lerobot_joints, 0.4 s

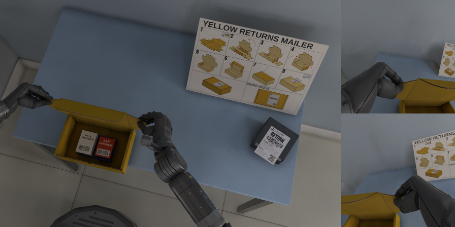R joints 57 64 -61 118 49 -38 94, 513 -161 965, 19 75 -64, 97 -25 0, 0, tips 14 40 123, 18 51 124, 4 53 125, -12 55 121, -27 50 110. L joints 36 51 -33 120 45 -56 82, 509 150 967, 21 -72 -66, -96 -27 -1, 0, tips 16 -39 124, 22 -50 126, 5 -53 125, -13 -49 122, -28 -49 109. Torso joints 274. Base. Camera 189 -330 2082, 31 7 -95, 24 -97 1
{"right_j1.pos": 57.1, "right_j2.pos": 63.7, "right_j3.pos": -61.0, "right_j4.pos": 117.9, "right_j5.pos": 49.0, "right_j6.pos": -38.4, "right_j7.pos": 94.0, "right_grip.pos": 0, "right_thumb_x.pos": 14.3, "right_thumb_y.pos": 39.9, "right_thumb_z.pos": 123.0, "right_index_x.pos": 18.5, "right_index_y.pos": 51.4, "right_index_z.pos": 124.4, "right_middle_x.pos": 4.4, "right_middle_y.pos": 53.2, "right_middle_z.pos": 124.9, "right_ring_x.pos": -12.3, "right_ring_y.pos": 55.3, "right_ring_z.pos": 121.0, "right_little_x.pos": -27.3, "right_little_y.pos": 50.1, "right_little_z.pos": 109.6, "left_j1.pos": 36.4, "left_j2.pos": 50.6, "left_j3.pos": -32.5, "left_j4.pos": 120.4, "left_j5.pos": 45.4, "left_j6.pos": -55.8, "left_j7.pos": 82.3, "left_grip.pos": 0, "left_thumb_x.pos": 16.1, "left_thumb_y.pos": -39.1, "left_thumb_z.pos": 123.8, "left_index_x.pos": 22.1, "left_index_y.pos": -50.3, "left_index_z.pos": 125.7, "left_middle_x.pos": 4.9, "left_middle_y.pos": -52.6, "left_middle_z.pos": 125.0, "left_ring_x.pos": -13.4, "left_ring_y.pos": -48.9, "left_ring_z.pos": 122.1, "left_little_x.pos": -27.6, "left_little_y.pos": -48.8, "left_little_z.pos": 109.1, "t1.pos": 274.2, "forward.pos": 0.0, "left.pos": 0.0, "turn_left.pos": 0.0}

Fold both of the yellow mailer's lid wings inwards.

{"right_j1.pos": 50.9, "right_j2.pos": 60.5, "right_j3.pos": -56.5, "right_j4.pos": 126.6, "right_j5.pos": 28.2, "right_j6.pos": -55.2, "right_j7.pos": 116.4, "right_grip.pos": 0, "right_thumb_x.pos": 19.0, "right_thumb_y.pos": 67.2, "right_thumb_z.pos": 109.6, "right_index_x.pos": 19.8, "right_index_y.pos": 35.3, "right_index_z.pos": 116.5, "right_middle_x.pos": 4.8, "right_middle_y.pos": 44.3, "right_middle_z.pos": 120.2, "right_ring_x.pos": -11.9, "right_ring_y.pos": 53.0, "right_ring_z.pos": 120.1, "right_little_x.pos": -27.3, "right_little_y.pos": 50.0, "right_little_z.pos": 109.6, "left_j1.pos": 33.2, "left_j2.pos": 45.6, "left_j3.pos": -32.4, "left_j4.pos": 128.2, "left_j5.pos": 26.5, "left_j6.pos": -69.4, "left_j7.pos": 99.2, "left_grip.pos": 0, "left_thumb_x.pos": 19.2, "left_thumb_y.pos": -69.4, "left_thumb_z.pos": 108.1, "left_index_x.pos": 18.6, "left_index_y.pos": -31.4, "left_index_z.pos": 116.5, "left_middle_x.pos": 4.9, "left_middle_y.pos": -45.9, "left_middle_z.pos": 121.7, "left_ring_x.pos": -11.7, "left_ring_y.pos": -42.9, "left_ring_z.pos": 119.4, "left_little_x.pos": -27.9, "left_little_y.pos": -48.9, "left_little_z.pos": 108.9, "t1.pos": 274.0, "forward.pos": -0.1, "left.pos": 0.0, "turn_left.pos": 0.0}
